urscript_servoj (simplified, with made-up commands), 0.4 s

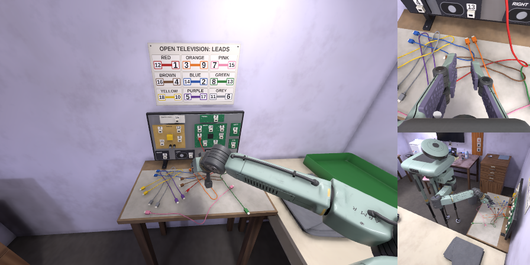R joints 82 105 -81 132 79 -50 51, 726 -22 138, 66 24 -71, 23 -97 -11, 22. Torso joints 606. Base. Head -3 27. Camera 247 -5 566, 89 -5 -45, -5 -100 0
servoj([1.4277, 1.8320, -1.4120, 2.2976, 1.3857, -0.8686, 0.8820])
rq_move(208)
set_torso([0.606])
set_base([0.000, 0.000, 0.0000])
set_head([-0.0540, 0.4705])

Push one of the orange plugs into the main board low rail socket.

servoj([1.1831, 1.7051, -1.5227, 1.9322, 1.5882, -0.8438, 0.4789])
set_base([0.000, 0.000, 0.0001])
